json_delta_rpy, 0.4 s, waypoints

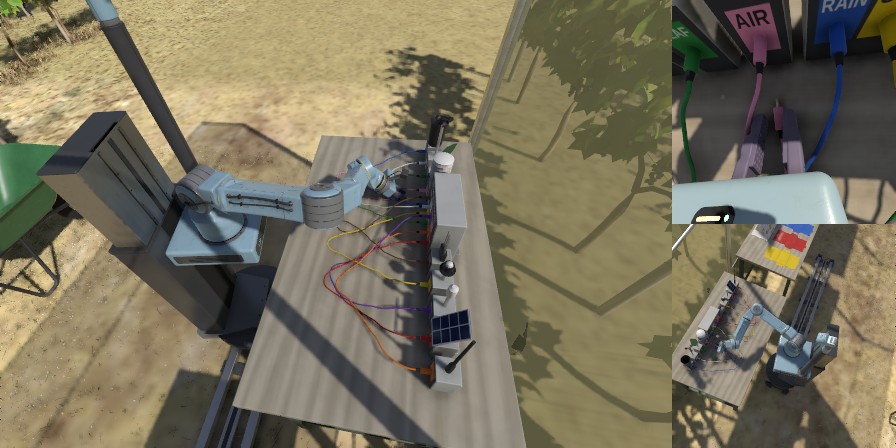R 688 114 27, 77 -4 -63, -5 -100 1, 19. Camera 492 -643 812, -4 63 -77, 100 0 -6

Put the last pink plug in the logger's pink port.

{"arm": {"position": {"x": 0.0, "y": 1.2, "z": -10.7}, "rotation": {"roll": 0.0, "pitch": -0.1, "yaw": 0.1}}}
